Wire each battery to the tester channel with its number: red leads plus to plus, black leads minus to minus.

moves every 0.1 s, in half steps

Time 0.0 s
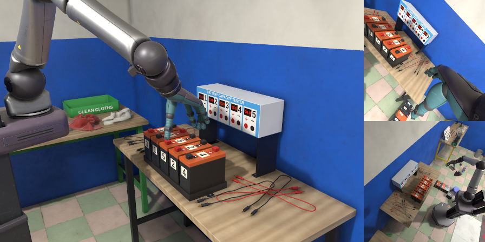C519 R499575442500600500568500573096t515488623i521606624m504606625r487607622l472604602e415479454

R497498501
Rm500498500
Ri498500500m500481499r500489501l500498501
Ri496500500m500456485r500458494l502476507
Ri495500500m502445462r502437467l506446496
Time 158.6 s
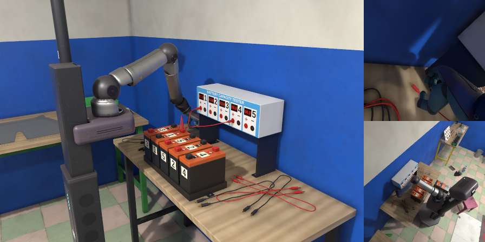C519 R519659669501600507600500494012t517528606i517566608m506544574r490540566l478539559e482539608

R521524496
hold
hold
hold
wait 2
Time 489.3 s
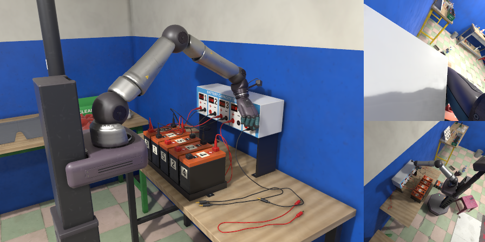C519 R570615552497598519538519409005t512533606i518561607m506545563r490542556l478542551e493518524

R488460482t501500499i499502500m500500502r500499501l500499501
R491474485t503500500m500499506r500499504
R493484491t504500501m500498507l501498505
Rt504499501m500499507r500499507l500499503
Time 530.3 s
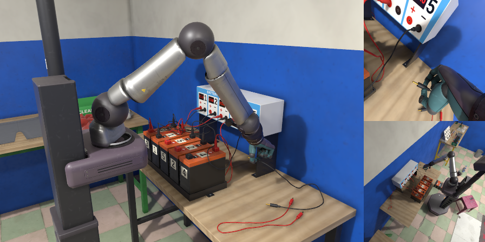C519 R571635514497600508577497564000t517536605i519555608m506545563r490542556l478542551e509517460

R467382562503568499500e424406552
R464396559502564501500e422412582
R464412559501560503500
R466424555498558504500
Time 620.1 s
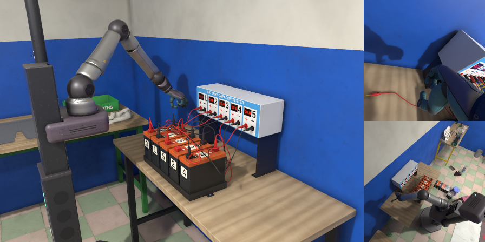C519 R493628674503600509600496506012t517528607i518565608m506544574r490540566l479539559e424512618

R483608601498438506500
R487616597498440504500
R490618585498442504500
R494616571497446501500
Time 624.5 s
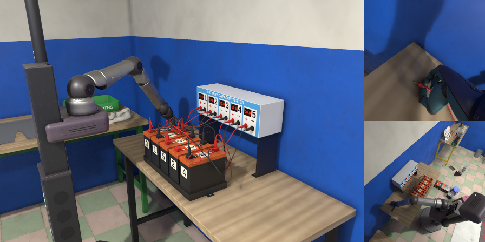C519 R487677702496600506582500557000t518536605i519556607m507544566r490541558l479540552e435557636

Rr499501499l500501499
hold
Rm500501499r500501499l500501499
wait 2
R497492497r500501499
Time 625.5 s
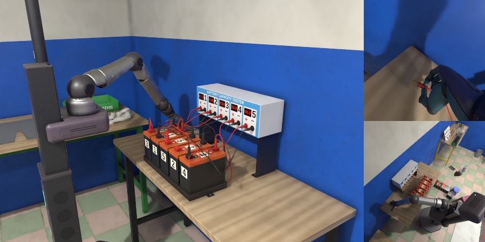C519 R487671702496600506582500557000t518536605i519556608m507545563r490543556l478541551e436551634

R510352482
R515334474e529376421
R524330464500500496500e533380407
R532330455497498492500
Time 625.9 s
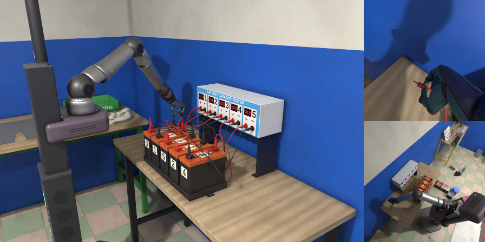C519 R490647699497600506582498557000t518536605i519556608m507545563r490543556l478541551e439532624

R537334448492496488500
R543338440487492484500
R546344433484488482500
R550350423483484480500
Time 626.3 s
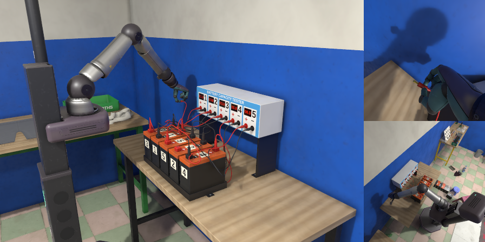C519 R498619689507600500580495560000t518536605i519556608m507545563r490543556l478541551e440516610

R553358416482482477500
R556366409482480475500
R557372402480478474500t503521487i506477482e485440407
R559380392479478472500e481444405
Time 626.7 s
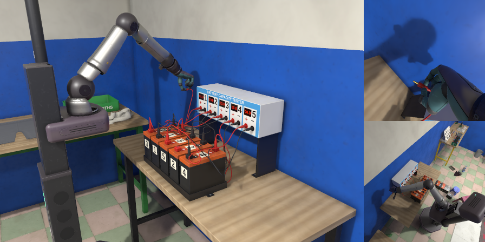C519 R507598675520598492572491569000t518536605i519556608m507545563r490543556l478541551e438505596

R557386385478476469500
R556396378479474467500
R552404372479474467500
R551412365480472465500
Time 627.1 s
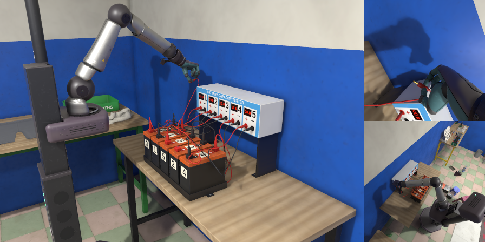C519 R517582657538591486560487579000t518536605i519556608m507545563r490543556l478541551e434497581

R547420359480472465500
R541428352481470464500
R532436346481470464500
R525446343481470462500
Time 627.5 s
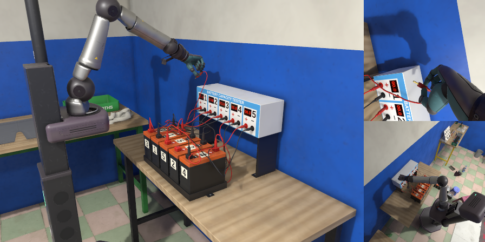C519 R524572637555582485545486588000t518536605i519555608m507545563r490543556l478541551e426490568

R518454340482470460500e431472447
R507464340484472461500e429474468
R496472340483472463500e433478478
R487482340485472463500
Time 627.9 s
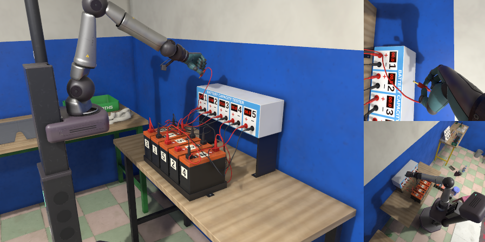C519 R527564610575565489526486596000t518536605i519555608m507545563r490543556l478541551e415486561

R478488341487472464500
R469496342490474463500
R460502342491474464500
R450512346491476464500
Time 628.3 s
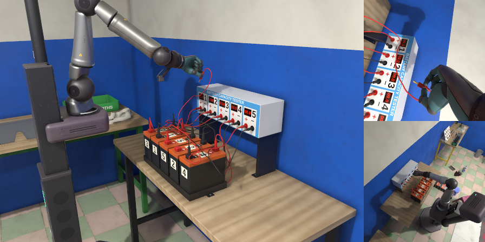C519 R524563586588548498509489599000t518536605i519555608m507545563r490543556l478541551e409484558

R442518350493476465500
R432528354493476465500
R424536355495478465500
R416550360496480468500
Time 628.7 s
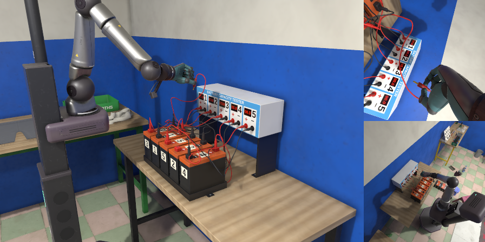C519 R516566566594533506496491600000t518536605i519555608m507545563r490543556l478541551e411485552

R409560366498480469500
R404574377497482471500
R402588387499482471500e566558385
R406608404500488474500
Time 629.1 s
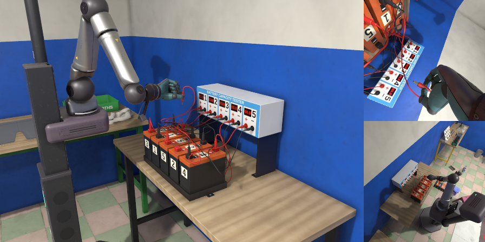C519 R500578544597516517484495599000t518536605i519555608m507545563r490543556l478541551e420491540

R412624420500492478500
R432634441500496485500
R453634463
R473616482
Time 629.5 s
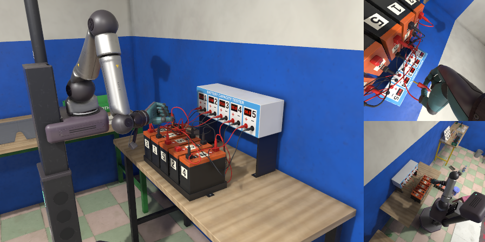C519 R490597535598507519481496598000t518536605i519555608m507545563r490543556l478541551e431505520

R487592495
R499570502
R509554508
R522542516
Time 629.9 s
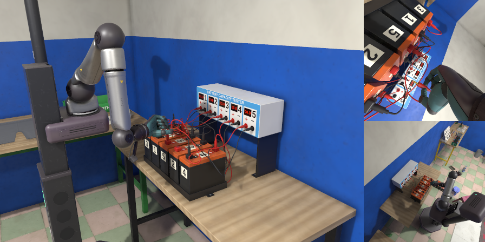C519 R490608534598507519481496598000t518536605i519555608m507545563r490543556l478541551e438516513

R528534521i506477481
R532524522
R531516520
R522508516
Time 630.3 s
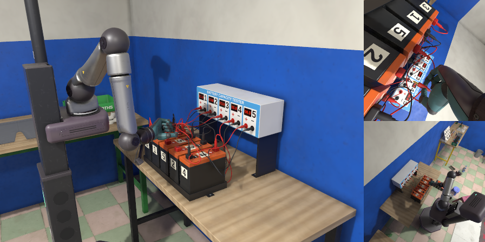C519 R495613538598507519481496598000t518536605i519555608m507545563r490543556l478541551e442520513

hold
hold
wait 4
R498500504
hold
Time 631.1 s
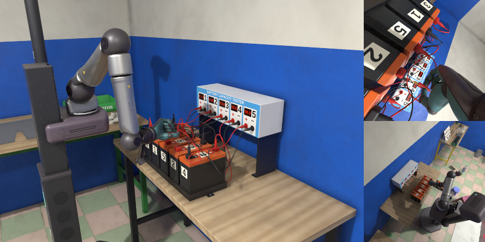C519 R496613538598507519481496598000t518536605i519555608m507545563r490543556l478541551e443520513

hold
hold
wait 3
R495510502
R490520502502500501500
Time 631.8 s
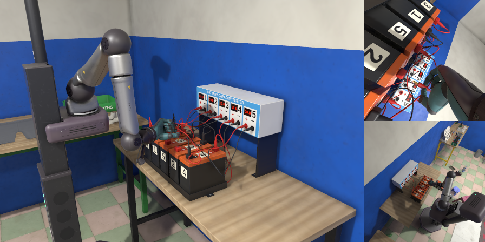C519 R496613539598507519481496598000t518536605i519555608m507545563r490543556l478541551e443520513

R490530502
R493534501504500500500
R496532500
R498528499
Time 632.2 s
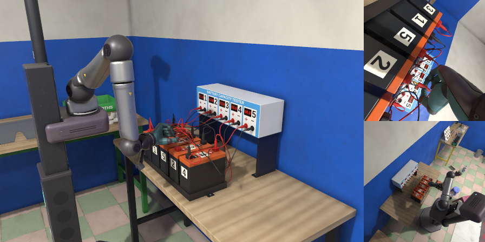C519 R495619539598507519481494598000t518536605i519555608m507545563r490543556l478541551e445525510

hold
R497510501
hold
hold
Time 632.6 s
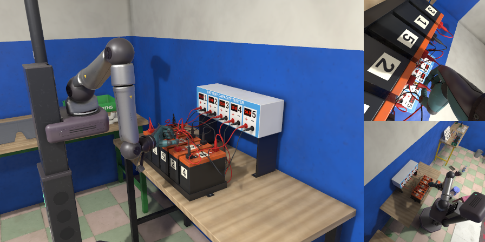C519 R495621539598507519481494598000t517536605i519555608m507545563r490543556l478541551e446528509

R499500502
Rt503521488i506477480
hold
hold
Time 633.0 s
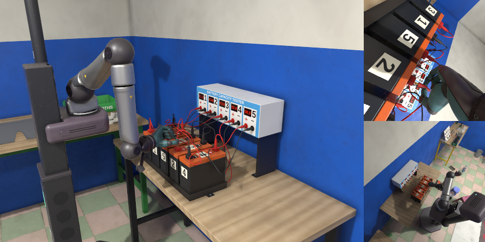C519 R495621539598507519481494598000t517536605i519555608m507545563r490543556l478541551e446528509

R499508502e498510490
R497516501504502500500
R498524499509502499500
R498530499513502501500
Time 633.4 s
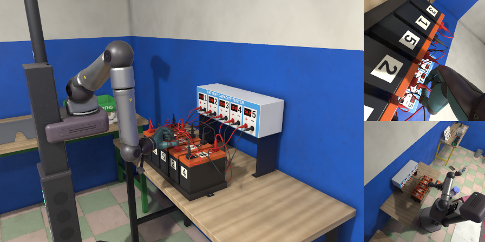C519 R495623539598506519482491598000t516536605i519555608m507545563r490543556l478541551e446530508

R500530500513500501500
R498528499510500502500
R498524499
hold
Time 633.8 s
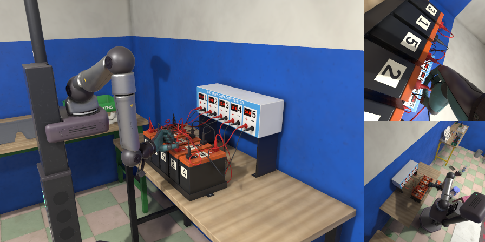C519 R495625539598506519482486597000t514536605i519555608m507545563r490543556l478541551e447535505

Rt507522486i506478483
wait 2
R497506501500500500500t504512494i503487493
R497498501t500499500i500499500
R491496501t500497500i500502500
R485494500t501496501i500504499
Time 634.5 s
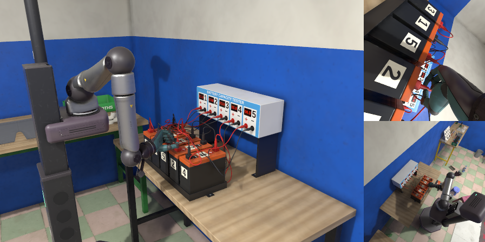C519 R495625539598506519482486597001t513535606i518557609m507545563r490543556l478541551e447535505

R471490496t501496500i500503499
R461488494t500498499
R457484493t502500500i500503500m500499505r500500503l500500503
R461484494t503501501m500499506r500499504l500499503
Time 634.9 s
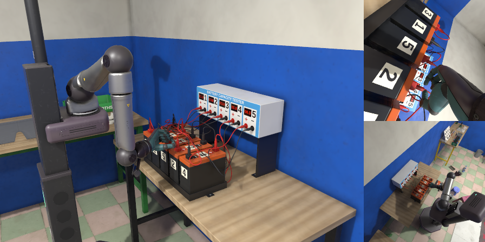C519 R491624538598506519482486597006t513532605i518560608m507545563r490543556l478541551e445534504

R471488496m500500506r500498507l501498506
Rt502500501m500500506r500499504l500499504
R493496501m500500505r499500504l500500503
Rr500500502l500500502
